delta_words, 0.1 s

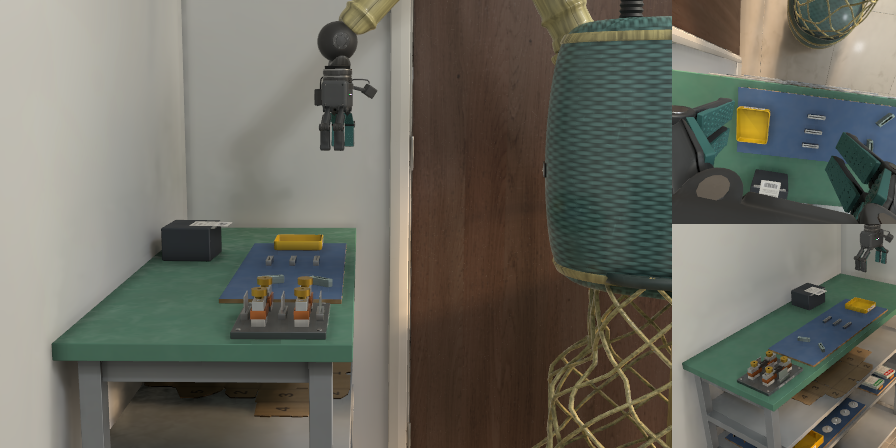R 3 148 2001, 0 100 0, -19 0 -98, 112. Camera 394, 0 16 99, 100 0 0

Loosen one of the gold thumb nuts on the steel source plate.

R left 1 near 2 tipaway 0
